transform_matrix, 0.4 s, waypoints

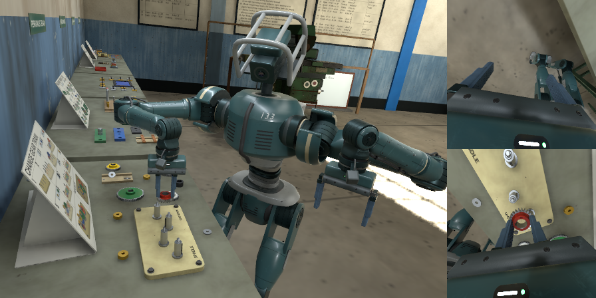R 395 -117 122, 0 -1 -100, 71 -70 1, 33. L 273 372 208, -1 0 -100, 0 -100 0, 110. Base. Camera 1049 494 607, -79 -50 -34, -56 82 10
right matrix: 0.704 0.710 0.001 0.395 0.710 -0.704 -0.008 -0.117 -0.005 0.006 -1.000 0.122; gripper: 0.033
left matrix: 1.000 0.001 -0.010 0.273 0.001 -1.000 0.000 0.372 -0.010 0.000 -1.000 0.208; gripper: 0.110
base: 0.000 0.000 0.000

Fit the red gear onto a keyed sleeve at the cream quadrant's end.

right matrix: 0.655 0.756 0.003 0.470 0.756 -0.655 -0.002 0.002 0.000 0.004 -1.000 0.111; gripper: 0.022
left matrix: 1.000 0.001 -0.011 0.272 0.001 -1.000 -0.001 0.372 -0.011 0.001 -1.000 0.208
